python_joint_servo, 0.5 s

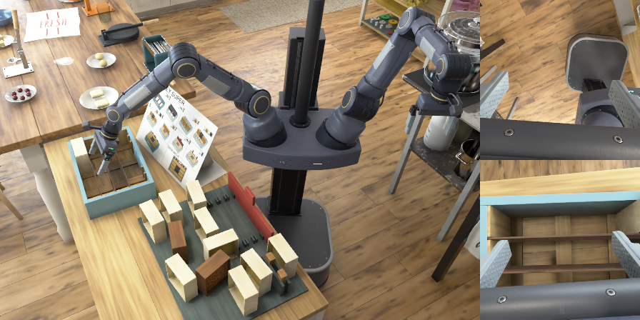R joints 51 31 -31 83 40 24 -44, 254 -770 162, 24 -45 -86, -87 -50 2, 110. L joints 0 -1 0 84 -20 97 -2, 363 329 456, 0 0 -100, 0 -100 0, 110. Torso joints 573. Base. Camera 1408 -217 1314, -72 -1 -70, -4 100 2
right.servo_j([0.890, 0.537, -0.546, 1.443, 0.691, 0.424, -0.771])
right.gripper.move(0.110)
left.servo_j([-0.004, -0.023, 0.000, 1.466, -0.353, 1.693, -0.040])
left.gripper.move(0.110)
torso.move(0.573)
base.move(0.000, 0.000, 0.000)

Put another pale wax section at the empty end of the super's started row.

right.servo_j([0.409, 0.569, -0.809, 1.593, 0.584, 0.346, -0.474])
left.servo_j([-0.003, -0.023, 0.000, 1.467, -0.352, 1.692, -0.041])
